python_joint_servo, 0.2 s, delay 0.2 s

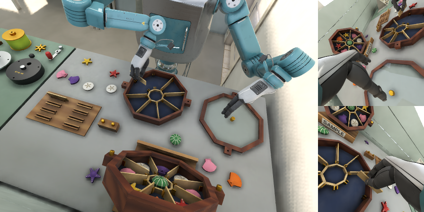R joints 101 15 -101 128 54 -110 132, 419 -61 92, 8 -4 -100, 92 -37 8, 0, tips 15 40 124, 20 54 125, 4 54 126. L joints 37 40 10 108 69 -105 -26, 480 354 132, 0 0 -100, -71 71 0, 96, tips 15 12 123, 21 -106 124, 4 -106 125. Torso joints 247. Base. Camera 886 115 629, -54 -8 -84, -26 96 7
right.servo_j([1.768, 0.268, -1.764, 2.233, 0.943, -1.928, 2.299])
right.gripper.move(0.000)
right.move_thumb(0.015, 0.040, 0.124)
right.move_index(0.020, 0.054, 0.125)
right.move_middle(0.004, 0.054, 0.126)
left.servo_j([0.653, 0.706, 0.176, 1.890, 1.200, -1.840, -0.455])
left.gripper.move(0.096)
left.move_thumb(0.015, 0.012, 0.123)
left.move_index(0.021, -0.106, 0.124)
left.move_middle(0.004, -0.106, 0.125)
torso.move(0.247)
base.move(0.000, 0.000, 0.000)

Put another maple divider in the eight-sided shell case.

right.servo_j([1.799, 0.172, -1.868, 2.195, 0.968, -1.877, 2.434])
right.move_thumb(0.016, 0.056, 0.118)
right.move_index(0.020, 0.045, 0.122)
right.move_middle(0.004, 0.049, 0.123)
left.servo_j([0.653, 0.706, 0.178, 1.891, 1.202, -1.842, -0.454])
